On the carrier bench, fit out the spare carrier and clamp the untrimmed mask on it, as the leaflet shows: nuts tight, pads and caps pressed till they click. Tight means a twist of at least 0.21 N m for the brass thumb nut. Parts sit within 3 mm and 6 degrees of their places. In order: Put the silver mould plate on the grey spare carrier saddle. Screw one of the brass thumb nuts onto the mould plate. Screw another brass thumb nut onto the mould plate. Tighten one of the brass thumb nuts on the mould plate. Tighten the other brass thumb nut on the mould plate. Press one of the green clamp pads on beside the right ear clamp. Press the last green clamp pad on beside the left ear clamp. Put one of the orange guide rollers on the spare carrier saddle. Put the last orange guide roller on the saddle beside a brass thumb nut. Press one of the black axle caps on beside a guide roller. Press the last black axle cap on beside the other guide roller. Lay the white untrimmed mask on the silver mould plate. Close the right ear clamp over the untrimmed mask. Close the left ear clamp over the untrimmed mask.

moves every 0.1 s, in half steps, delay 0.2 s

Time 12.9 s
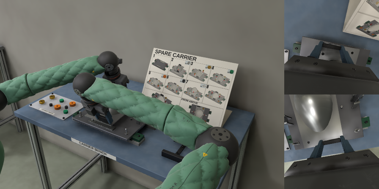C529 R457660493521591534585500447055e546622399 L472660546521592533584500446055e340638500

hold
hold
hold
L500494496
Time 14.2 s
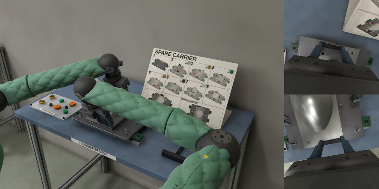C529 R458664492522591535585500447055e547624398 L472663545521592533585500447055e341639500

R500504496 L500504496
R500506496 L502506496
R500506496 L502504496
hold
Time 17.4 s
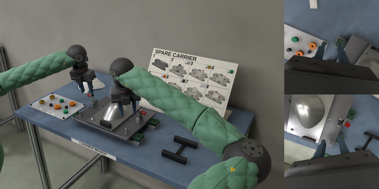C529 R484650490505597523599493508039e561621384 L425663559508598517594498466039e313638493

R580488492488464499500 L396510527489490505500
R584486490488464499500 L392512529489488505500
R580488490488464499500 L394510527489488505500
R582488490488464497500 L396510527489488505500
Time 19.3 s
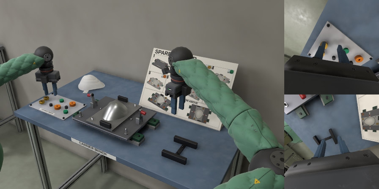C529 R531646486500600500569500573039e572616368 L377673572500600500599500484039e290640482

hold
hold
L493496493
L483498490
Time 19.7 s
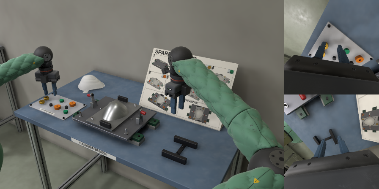C529 R530646486500600500569500573039e571616368 L376674573500600500599500484039e290640482

L473502487
L473506487
L479512489
L489518493
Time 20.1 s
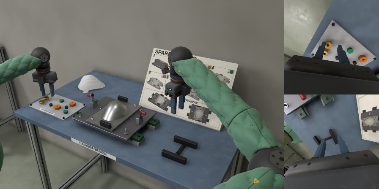C529 R530646486500600500569500573039e571616368 L372675571500600500599500484039e286640479

L497516496
L499512496
hold
hold
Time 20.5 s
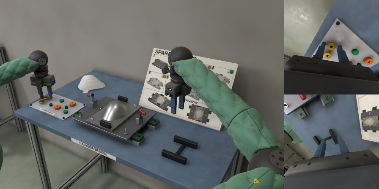C529 R531646486500600500569500573039e571616368 L370679570500600500599500484039e284641478

hold
L500496498500500500479
hold
hold
hold
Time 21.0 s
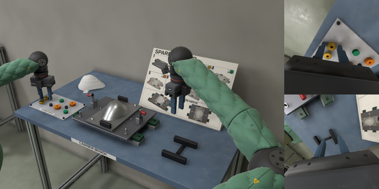C529 R530646486500600500569500573039e571616368 L370679570500600500599500484033e284641478

hold
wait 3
R500498496500488500500 L502478496500498500500
R500498496500476500500 L507458495500496500500
R500496496500470500500 L521436491500492500500
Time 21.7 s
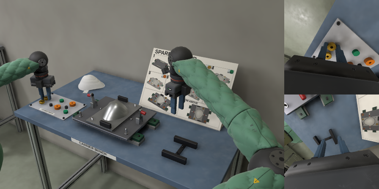C529 R530646486500600500567500575039e571616368 L370678570500600500599500485027e284641478

R500496496500470500500 L540426485502490500500
R500496498500470500500 L569432476502490500500
R500498498500470500500 L589452469500490500500e558490535
R500498498500470500500 L599464466500490500500
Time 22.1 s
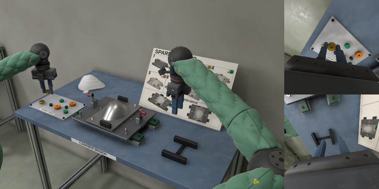C529 R531646486500600499549500587039e571617369 L378665568500600501600500491027e289639481

R500498498500470500500 L601466464500490500500
R500496496502470500500 L603470464500492500500
R500496496502472500500 L601470464500492500500
R500496496500472500500 L601468462500490500500
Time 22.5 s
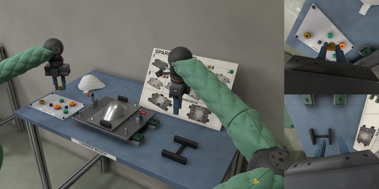C529 R531646486500600499532501595039e571617369 L396660562500600501600500497027e297637486

R500496496500472500500 L599468464500490500500e581492532
R498496498500470500500 L603470464500490498500e583484530
R500498498500470500500 L601470464500490498500e579468526
R498498498500470500500 L601470464500490500500e584468524
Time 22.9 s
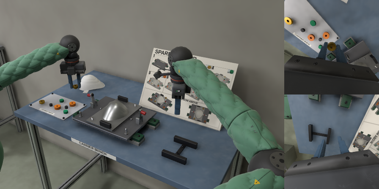C529 R531646486500600500511500599039e572617369 L417654555500600500600500504027e311636492

R499494496500470500500 L603466462500490500500e588468523
R500498496500470500500 L601472462500490500500e586462519
R500498498500470500500 L601470464500490498500e593464517
R500494498500472500500 L601468466500492498500e597476516
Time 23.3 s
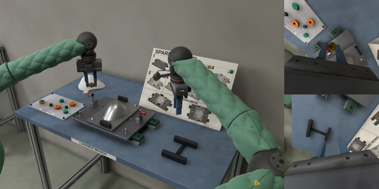C529 R530646486500600499490501599039e571618369 L438649548500600500599500511027e325629497

R499496496500472500500 L601472464500492500500e597484512
R499496496500470500500 L603470462500490500500e602468509
R500498496502470500500e493490507 L601472464500490500500e598458504
R500496498502470500500e494474503 L603480462500488498500e599466500
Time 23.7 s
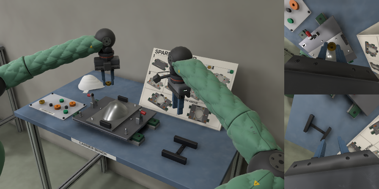C529 R531646486500600499467501594039e571619369 L462643541500600500598500519027e346619499

R500496496500470500500 L599500464502488498500e597490500
R498496498500470500500 L587532468502490500500e590518503
R500498498500470502500 L571562477500494500500e570532503
R500498498500472502500 L544580485e548544506
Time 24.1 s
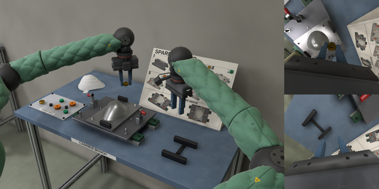C529 R530646486501600500447500585039e571614368 L482644534500600500596500526027e363615499

R498498498500470500500 L522580489e526546505
R498494498500470498500 L507558493
R499496496500472500500 L500540496
R500496496500482500500 L500516498
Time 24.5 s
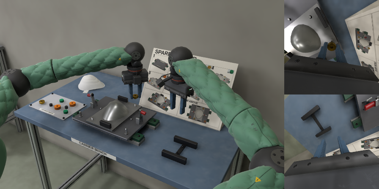C529 R530646486500600500430501571039e571615369 L488660532500600500596500527027e366622500

L500504496
hold
hold
hold
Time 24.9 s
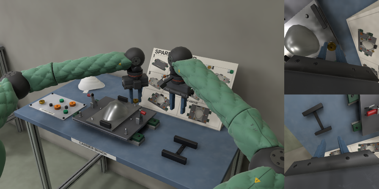C529 R531646486500600500425501566039e571615369 L488662532500600500596500527027e366623500

hold
L500496498
R498494498
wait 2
R500498496
hold
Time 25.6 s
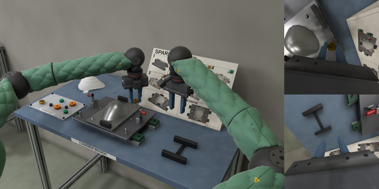C529 R530646486500600499425501566039e571615369 L488662532500600500596500527027e366623500

L500498496
L500502496
L498504498
L498504498
L500504498
L500506496
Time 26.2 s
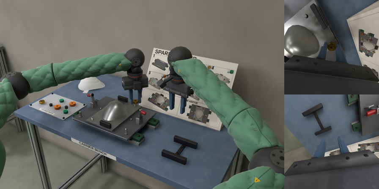C529 R530646486500600499425501566039e571615369 L488664532500600500596500527027e366624500

L500506496
L500506496
hold
L500500496
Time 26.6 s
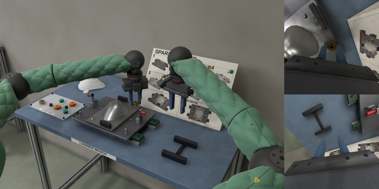C529 R530646486500600499425501566039e571615369 L488666532500600500596500527027e366625501

hold
hold
L500496496
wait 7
L500496496500500500512
hold
hold
hold
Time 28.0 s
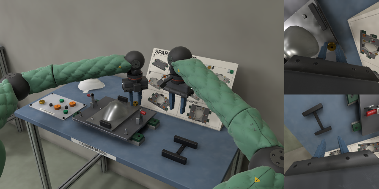C529 R530646486500600499425501566039e571615369 L488666532500600500596500528028e366625501

L498492498
L498478498500498500500
L496460500500496500500
L486438500500492500500
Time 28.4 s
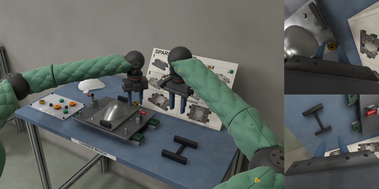C529 R530646486500600499425501566039e571615369 L488665532500600500596500528039e366624501

L467426504500490500500
L438434511502488500500
L413452518500488500500
L399474522500488500500
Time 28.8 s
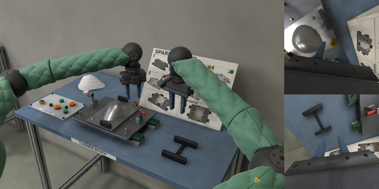C529 R530646486500600499425501566039e571615369 L485655533500600500595500532039e363620500

L394490523500488500500
L392498523500490500500
L397500522500490500500
L395498521500490502500e429508489
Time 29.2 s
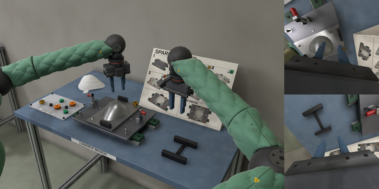C529 R530646486501600499425501566039e571615369 L465649538500600501591499540039e346619499

L395498521500490502500e431510487
L395498521500490500500e431512485
L392498523500490500500e432516483
L397498522500490500500e438514482
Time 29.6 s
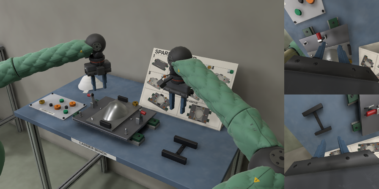C529 R530646486500600499425501566039e571615369 L444650542500600501589500547039e328621496

L397498522500490500500e440510481
L395498521500490500500
L395498521500490500500
L392498523500490502500
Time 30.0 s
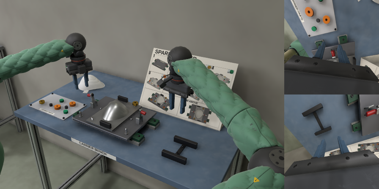C529 R530646486500600499425501566039e571615369 L421650548500600500585499553039e311623491

L394498523500490502500
L395498521500488500500
L397502522500488500500
L399508522500490500500
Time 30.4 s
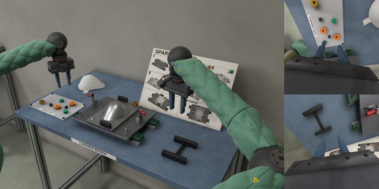C529 R530646486500600499425501566039e571615369 L396650553500600500580500560039e293627483

L401522520500490502500e455514472
L411544517500490502500e461516475
L430564514500492500500e466518478
L455576509
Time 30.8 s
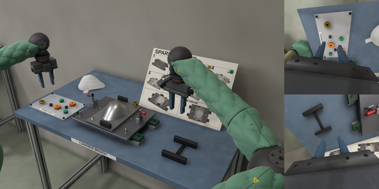C529 R530646486500600499425501566039e571615369 L378653558500600500576500565039e284629478

L473574503
L490558499
L498534498
L500514498
